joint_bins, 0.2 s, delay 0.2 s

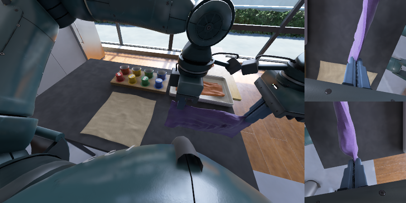R joints 101 58 -78 129 109 -103 -17, 325 -208 933, 0 1 -100, 100 0 0, 2. L joints 117 14 -95 109 115 -83 3, 326 -16 930, 0 0 -100, -100 1 0, 2. Torso joints 253. Base. Head 14 49. Camera 105 19 1178, 64 16 -75, 25 -97 0

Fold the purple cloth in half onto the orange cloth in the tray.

128 128 128 128 128 128 128 0 128 128 128 128 128 128 128 0 128 128 128 128 128 128
